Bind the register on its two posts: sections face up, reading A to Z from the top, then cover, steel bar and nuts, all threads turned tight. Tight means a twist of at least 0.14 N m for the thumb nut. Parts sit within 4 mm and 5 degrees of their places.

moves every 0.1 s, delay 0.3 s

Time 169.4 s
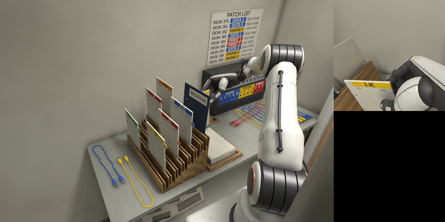C532 R550625475443559443433507574011t521550677i533582677m509583677r487559585l469556577e583548395

R501516498488501514500t500505500
R500507498494500507500t500505500i500494500m500495500
R499502499498500502500t500500499i500499500m500494500
R499498499t501506497i499496498m499497498
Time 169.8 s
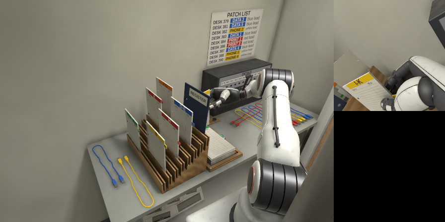C532 R551633475430523433433508573005t521554677i534579679m509580678r486557593l469555584e590571407

R500498498499501499500t502518494i498492497m499494496r500500496l501501497
R503494498497501498500t503529490i497488495m499490494l501501496
R507491497495501495500t504529489i497486495m499488494r500500496
R511494494489503489500i497485494m499487493r500500496l501501496
